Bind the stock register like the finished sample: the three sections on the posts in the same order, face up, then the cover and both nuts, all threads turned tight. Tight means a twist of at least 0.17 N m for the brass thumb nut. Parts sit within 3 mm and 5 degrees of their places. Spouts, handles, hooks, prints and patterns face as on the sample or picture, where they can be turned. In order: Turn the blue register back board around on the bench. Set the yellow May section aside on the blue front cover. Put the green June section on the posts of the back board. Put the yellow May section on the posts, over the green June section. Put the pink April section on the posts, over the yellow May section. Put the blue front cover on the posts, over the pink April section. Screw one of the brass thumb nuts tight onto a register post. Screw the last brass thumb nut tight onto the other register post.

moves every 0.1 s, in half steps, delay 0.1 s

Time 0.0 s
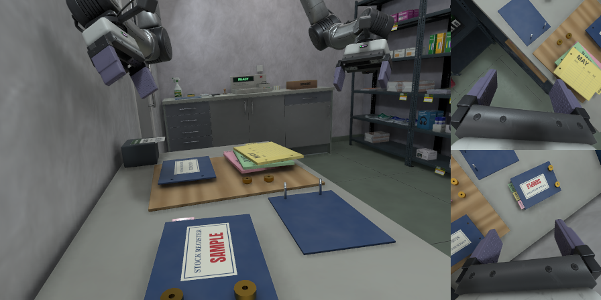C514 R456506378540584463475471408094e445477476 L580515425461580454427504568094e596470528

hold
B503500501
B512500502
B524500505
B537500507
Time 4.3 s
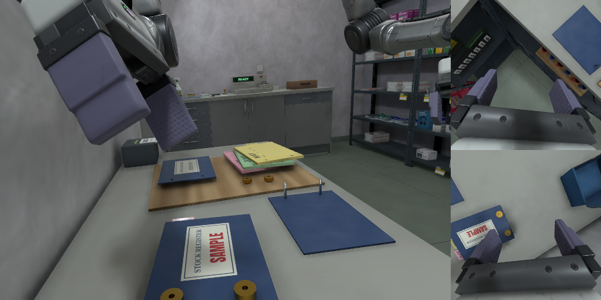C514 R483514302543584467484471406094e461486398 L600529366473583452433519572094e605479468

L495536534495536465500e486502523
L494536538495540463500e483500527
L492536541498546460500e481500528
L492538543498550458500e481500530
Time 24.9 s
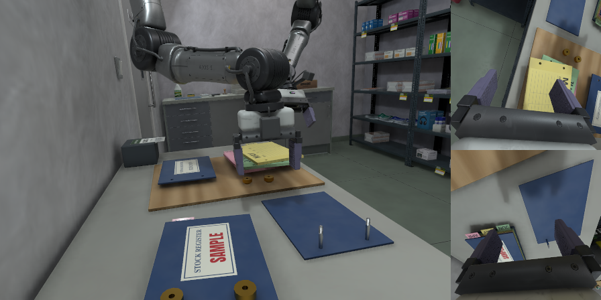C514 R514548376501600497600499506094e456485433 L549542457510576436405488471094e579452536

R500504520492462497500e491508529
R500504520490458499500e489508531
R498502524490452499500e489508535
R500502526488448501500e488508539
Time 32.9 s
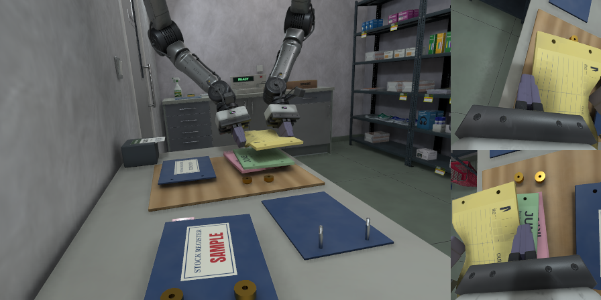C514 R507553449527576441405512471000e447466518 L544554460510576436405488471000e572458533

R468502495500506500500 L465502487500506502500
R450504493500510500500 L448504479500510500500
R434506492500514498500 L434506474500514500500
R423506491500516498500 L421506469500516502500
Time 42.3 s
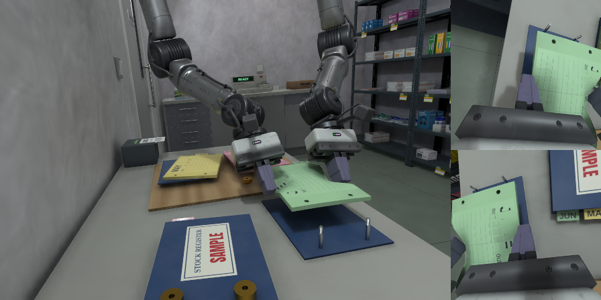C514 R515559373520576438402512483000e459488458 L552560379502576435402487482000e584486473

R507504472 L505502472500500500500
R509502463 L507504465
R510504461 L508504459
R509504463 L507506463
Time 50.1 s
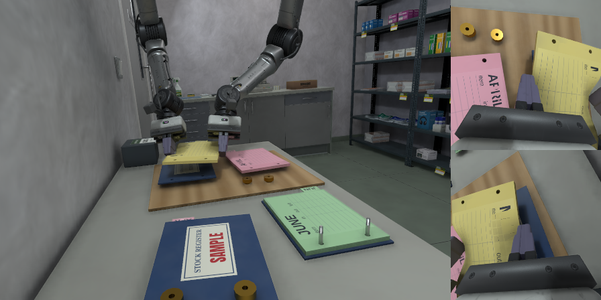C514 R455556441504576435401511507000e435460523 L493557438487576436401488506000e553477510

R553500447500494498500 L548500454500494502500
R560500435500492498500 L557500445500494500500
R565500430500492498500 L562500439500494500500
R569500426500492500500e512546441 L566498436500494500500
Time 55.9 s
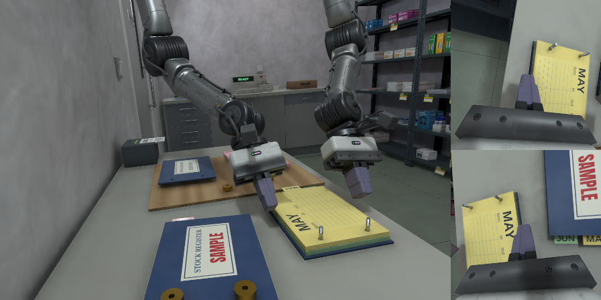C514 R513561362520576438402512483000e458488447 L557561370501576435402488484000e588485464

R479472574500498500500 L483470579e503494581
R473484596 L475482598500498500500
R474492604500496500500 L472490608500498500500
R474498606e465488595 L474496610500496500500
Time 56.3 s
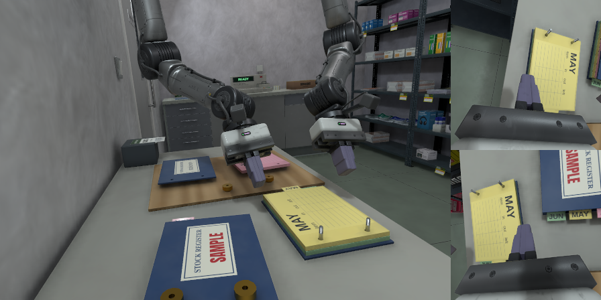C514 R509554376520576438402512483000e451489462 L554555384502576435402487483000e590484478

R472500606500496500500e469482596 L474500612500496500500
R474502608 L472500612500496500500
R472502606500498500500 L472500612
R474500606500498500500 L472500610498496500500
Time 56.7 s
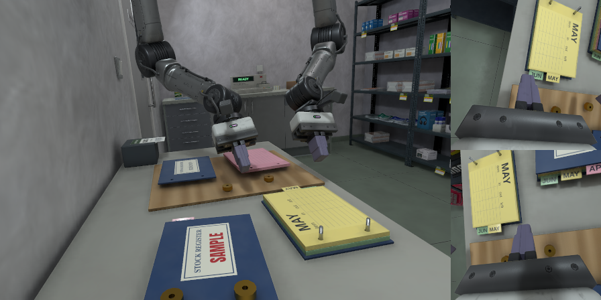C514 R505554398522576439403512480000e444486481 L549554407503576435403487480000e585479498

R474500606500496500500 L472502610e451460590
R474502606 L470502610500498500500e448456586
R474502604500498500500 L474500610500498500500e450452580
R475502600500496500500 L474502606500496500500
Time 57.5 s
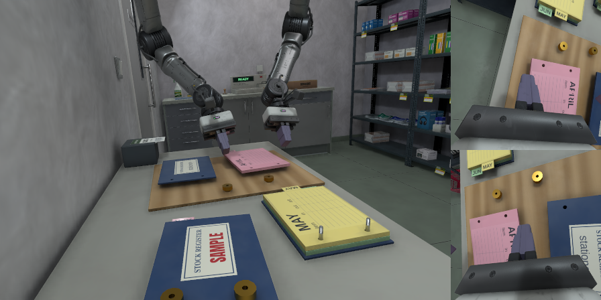C514 R495554438524576440404512477000e439469514 L540555449506576435404487477000e568462529

R492502519 L492504519
hold
hold
L500500500
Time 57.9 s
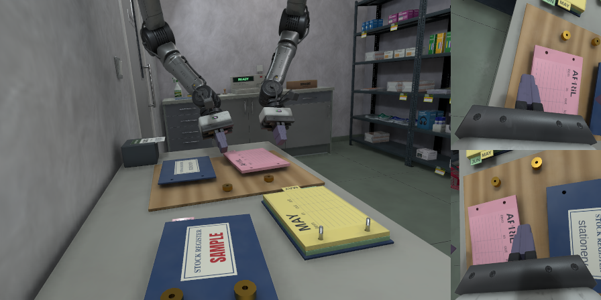C514 R494555446525576440404512476000e440466518 L538555457506576435404487476000e567460532

hold
R500502500
R502510500 L500508500
R502520500 L498518500
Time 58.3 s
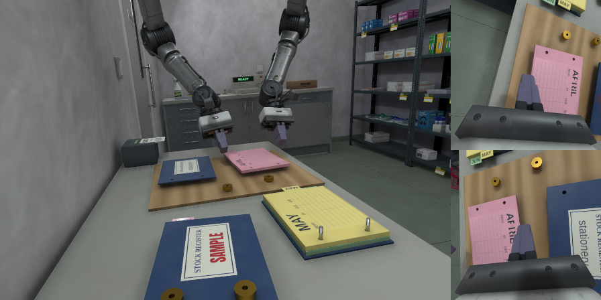C514 R494556446525576440404512476000e441466518 L538556457506576435404487476000e567460532

R504530500 L496530498500500498500
R506536501 L494538497
R508532503 L492534497
R512524503e537502495 L490524497
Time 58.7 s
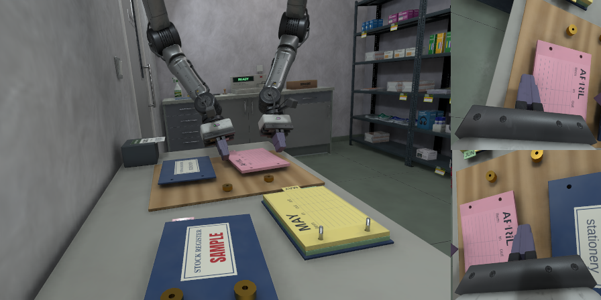C514 R495562446525576440404512476000e446467517 L537562457507576435404488476000e566463528

R514514505e521502494 L488512497
R512506503e505504494 L486504497
R510494503e496500500 L490494497
R510484505 L490484497
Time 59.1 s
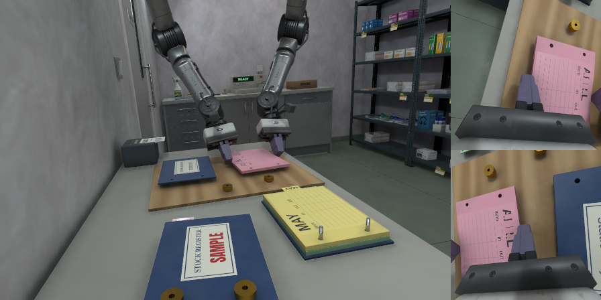C514 R496565446524576440404511476000e451468515 L535564456508576435404489475000e564465526

R510472505500500498500 L490474499
R504468502 L494470499
R504472500 L496472500
R504480500 L498480498
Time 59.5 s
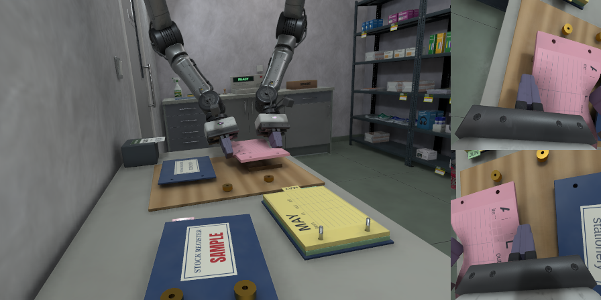C514 R497559446524576440404512476000e448466517 L534559456507576436404489476000e563463528

hold
hold
hold
R504498498 L498496496
R505498492 L499496490
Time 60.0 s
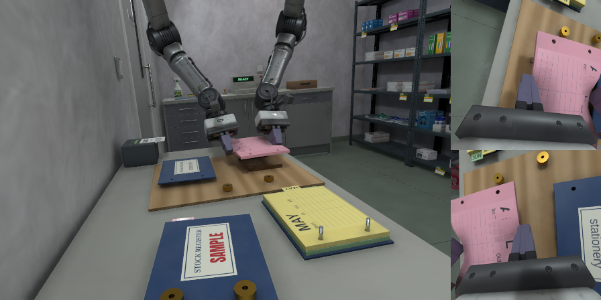C514 R497558446524576440404512476000e446466518 L534558456507576436404489475000e563462530

R510496479 L502496474500502502500
R513494463 L508494457
R517492441500502500500 L514492437
R521494426 L517494421500502500500
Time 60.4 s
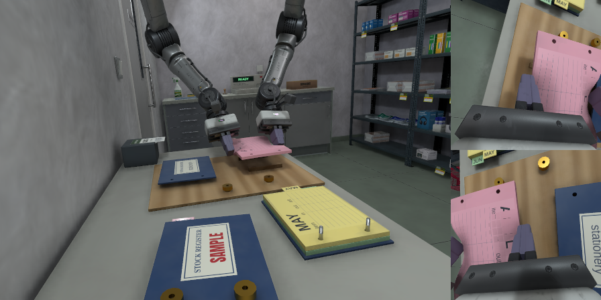C514 R498557442524576440404512476000e445469515 L535557451507576436404488476000e563463528

R526494412502502498500 L521496408500504500500
R529496406502502498500 L523498400502504502500
R529498402502502498500e513542425 L524498396502504502500
R531500402502502500500 L524498396
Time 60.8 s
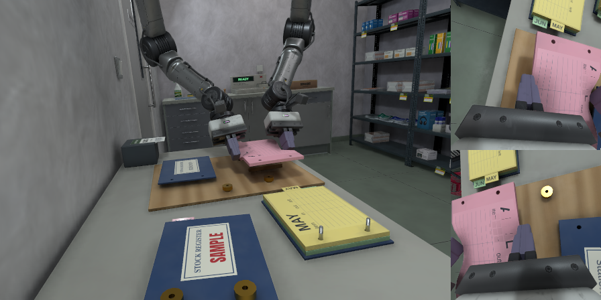C514 R502556425523576440403512478000e443477502 L540557434506577436403489478000e569470519

R531498400502502500500 L524498396500504502500
R529498402502502498500 L524498396502504502500
R529498400502502498500 L526498396
R529498402502502498500e532520419 L524498398502504502500
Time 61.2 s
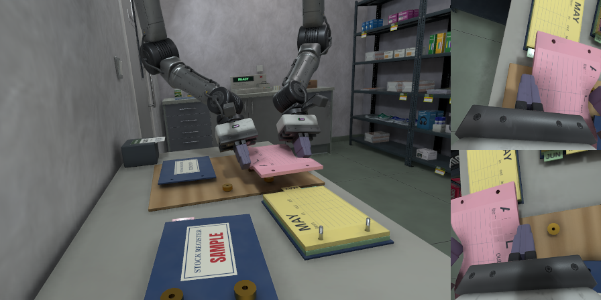C514 R507557405521577440403511480000e447484486 L545557413504577437403488480000e578479503

R529500408502502500500 L521500404
R526502416 L520502410500504500500e517518423
R523504426502502498500 L515504421e510516433
R518506435 L512506431502502502500e510510439
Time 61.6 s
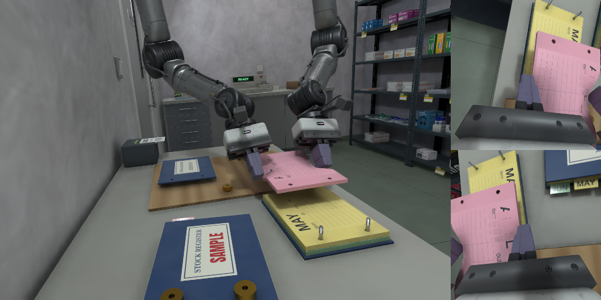C514 R512557386520578440402511482000e453488469 L549557393503578437402489481000e584484486

R519506450 L513506445502502502500
R516504461 L510504459
R510504477 L502504476
R507502489 L499502488
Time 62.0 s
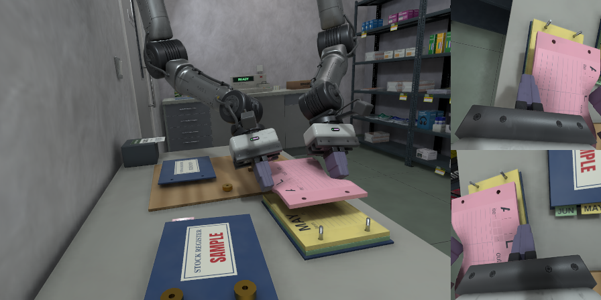C514 R514558374520578441402512483000e457488458 L552558381502578438402489482000e585485475

hold
R504498500
R504498500500500500500
hold
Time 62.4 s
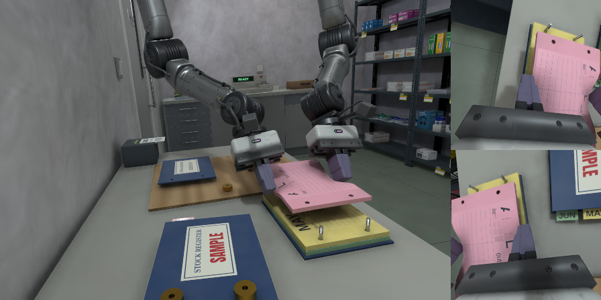C514 R515559373520578441402512483000e457488456 L553558380502578438402489482000e585485473

L496498498
R504498502
R504498500
R506498497 L496500496
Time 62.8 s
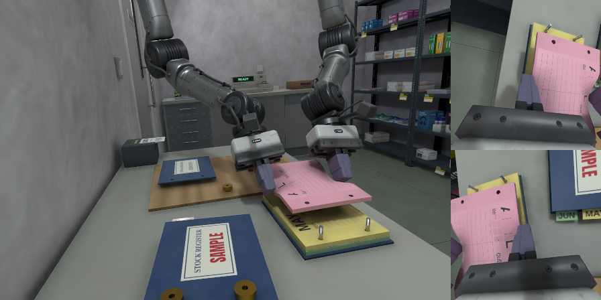C514 R515559373519578441402511483000e457488456 L553558379502578438402489482000e585485473

R507500491 L499500488
R510500479500500498500 L502500476
R511502471 L503502468
R511500465 L506502462500502502500
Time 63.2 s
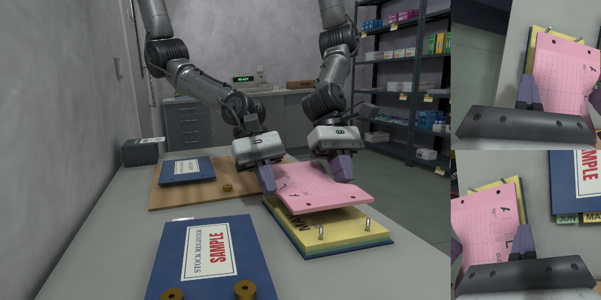C514 R515559371519578441402511483000e458488454 L553559377502578438402489482000e585486471

R511502465 L504502462
R509502471 L503502470
R508504481 L500504480
R505504490 L497504488
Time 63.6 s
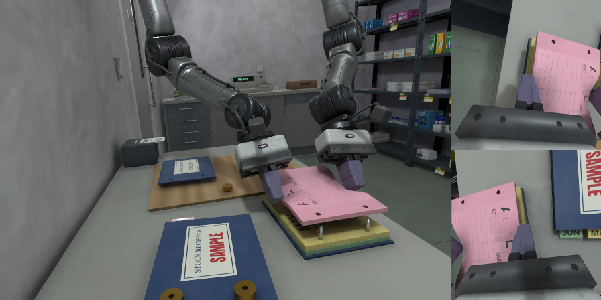C514 R517559363519578440402511483000e460487447 L555559370501578438402488483000e586486464

R506506497 L497506494
R506506499 L496506498
R504508500 L496510500
R504512500 L496512500
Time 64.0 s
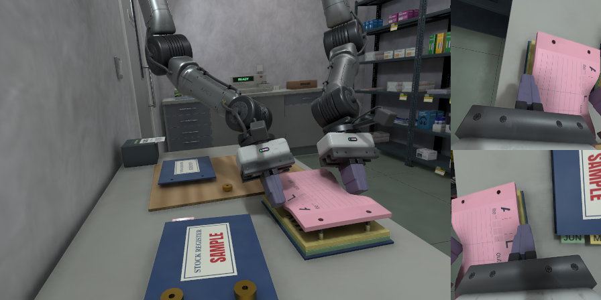C514 R517561362519578440402511483000e461487445 L555561368501578438402488483000e585486462

R504514502 L494512499
R504512500 L496510500
R504508502 L496508500
hold
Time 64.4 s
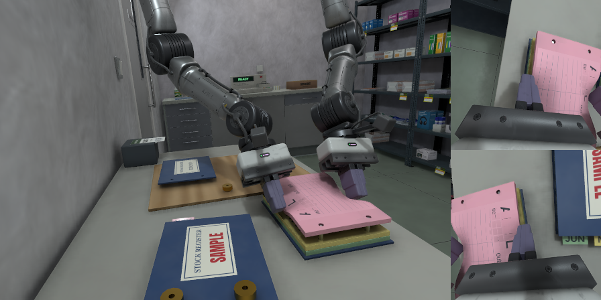C514 R517563362519578440402512483000e463486444 L555563368501578438402488483000e584486461

hold
hold
Re508500505
hold
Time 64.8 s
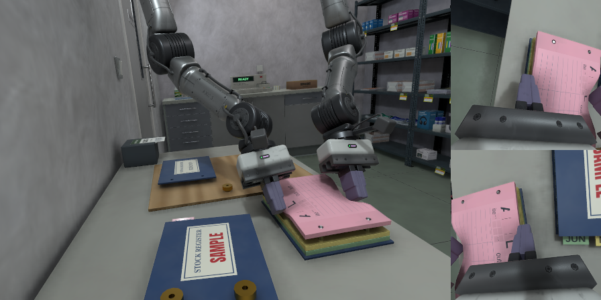C514 R517564362519578440402512483000e463486443 L555564368501578438402488483000e584486461

Re509500509
hold
hold
hold
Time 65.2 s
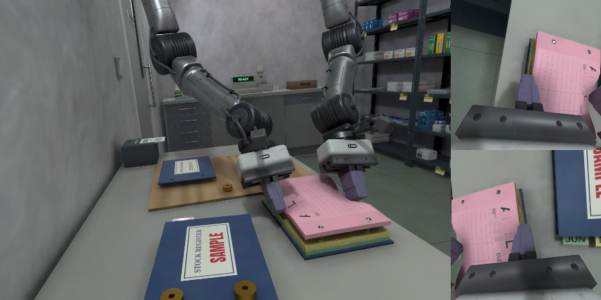C514 R517564362519578440402512483000e464486445 L555564368501578438402488483000e584486461

R500500502
L498500502498500500500
R498500502 L500500502
R498498500498500498500 L502500502496500500500
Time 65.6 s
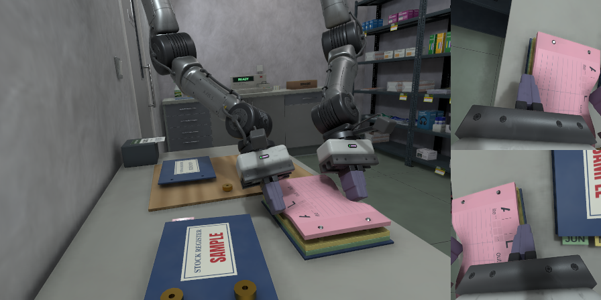C514 R517564362519578440402512483000e464486445 L555564368502578438402489483000e584486461

R494498499496500498500 L504498500
R492496499496500498500 L506496503496500502500
R490490499 L510488503496500502500
R488480499498502500500 L512480503
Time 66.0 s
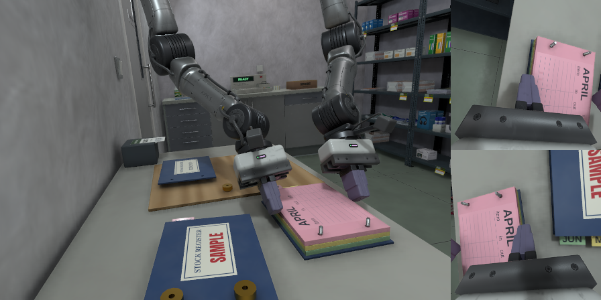C514 R515563362520577439402512483000e463487446 L556563369502577436402488483000e584486463

R484470504 L506470505500502500500
R480464516502504500500 L493464509500506498500e518494518
R468468537504512500500 L472468520500512498500e512496523
R454476558508518501500 L453476532500518498500
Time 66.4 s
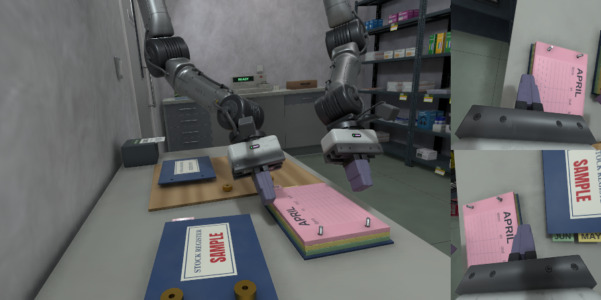C514 R512558363519576438402512485000e458488450 L557558370501576435402488485000e588485465

R443488577508524499500e483498595 L438486540500524496500
R434494586510528499500e487492601 L430492544500528496500
R431500592510530501500e491486602 L425496545502530496500
R431500590510528501500e489482595 L425500547502530496500
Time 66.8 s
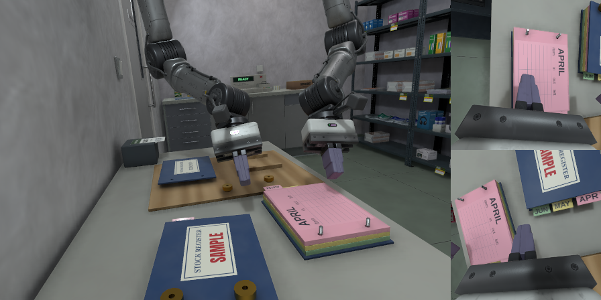C514 R502554377510580441401514501000e455488468 L545554377492576436400491501000e589485469

R431502590510528501500 L425500545500530496500
R431502590510530501500 L425502547500528496500
R431502592510530501500 L425500547502528496500
R433502592510528499500e496464582 L425500547502530496500
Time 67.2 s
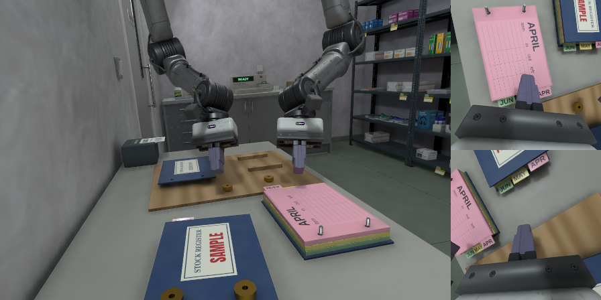C514 R488554397498584446403512522000e453483488 L530554387482577439403494522000e588485471

R433502592510528499500 L427500545500530496500
R433502590510530501500 L427502547500530496500
R431502592510530501500 L425502547502528496500e482506496
R433502592510528501500 L425500545502528496500e480506494
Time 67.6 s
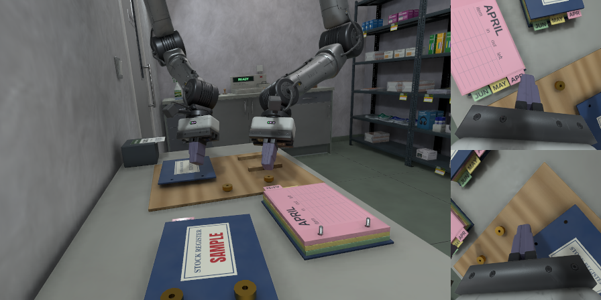C514 R474555416488588454410511543000e452476504 L515554398472578445409497541000e586485470

R433502592510528499500 L425500547502530498500e479506492
R435502590510528499500 L427500547502530496500e479506488
R433500590512530501500 L427502547500530496500
R433502592512528501500 L427502545500528496500
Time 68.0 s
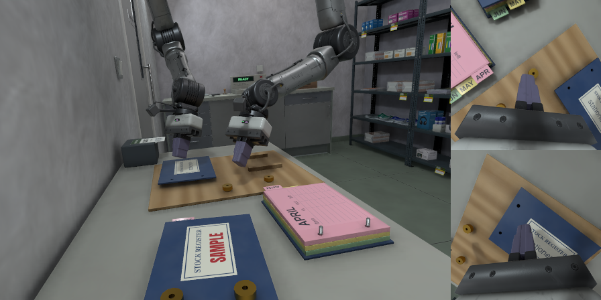C514 R461555435481591463421507560000e450467517 L500554408463580453420498559000e582487469

R440508587510526501500e498460540 L434506544502526496500
R442514579508524501500e501468530 L438512540502524496500e473504471
R456518566508522499500e502478520 L449516533502522498500e479504464
R465518551506516501500 L462518525500516498500e481502470
